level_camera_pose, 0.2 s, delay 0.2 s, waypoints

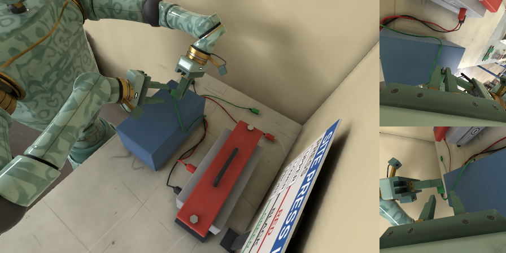R -70 493 441, 71 54 45, -33 82 -47, 35. L -15 510 451, -39 82 -42, -47 -57 -67, 11. Base. Camera 742, 3 84 54, 100 -3 0
R483623360571554545467582453035 L496628363461582458453443433011 B500500500

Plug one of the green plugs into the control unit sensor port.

R482623360 L496628363461582458453443433000 B482475602
